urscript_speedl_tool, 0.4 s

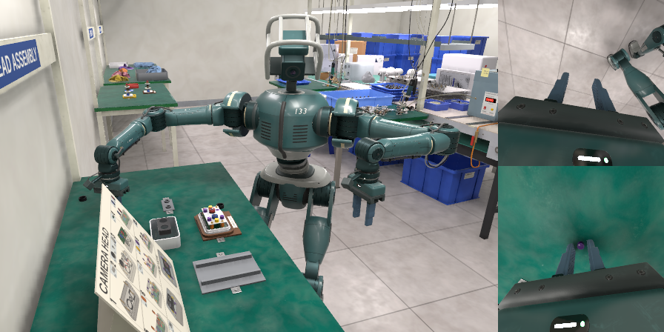R -471 615 1167, 0 100 0, -96 0 29, 24. L 334 538 977, 1 100 0, -39 0 92, 45. Base. Camera 1434, 0 36 93, 100 0 0

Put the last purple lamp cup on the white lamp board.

speedl(in_tool([0.000, 0.000, 0.011, 0.00, 0.00, 0.00]), a=5) # right
rq_move(199) # right
speedl(in_tool([0.000, 0.000, 0.000, 0.00, 0.00, 0.00]), a=5) # left
rq_move(151) # left
set_base([0.000, 0.000, 0.000])
